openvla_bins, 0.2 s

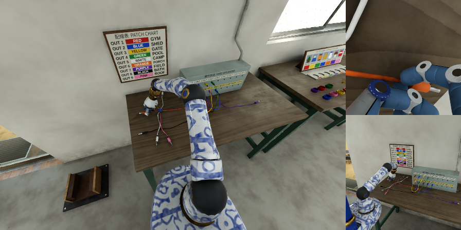R -182 -13 928, -35 67 66, -91 -7 -41, 13, tips 0 28 100, 8 1 130, -8 1 130. Base. Camera 705, 0 -66 -75

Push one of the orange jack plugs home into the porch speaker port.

123 114 108 127 125 131 0 128 128 128 128 128 128 128 128 128 128 128 128
